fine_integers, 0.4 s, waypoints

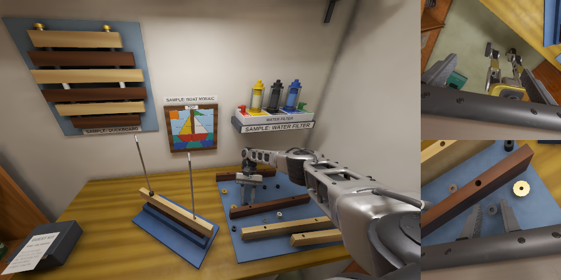R 396 -414 35, -45 39 -80, 66 75 0, 31. L 330 219 446, 0 0 -100, 0 -100 0, 110. Base. Head -32 29. Camera 117 -48 579, 74 -47 -48, -53 -85 0
39646,-41431,3502,-8907,-23572,-2926,3099,33002,21939,44571,31414,15,-5,11000,0,0,0,-5596,5001

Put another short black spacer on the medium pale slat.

39626,-41360,2533,-8905,-23583,-2923,3099,32991,21942,44577,31413,16,-4,11000,0,-6,-2,-5599,5007
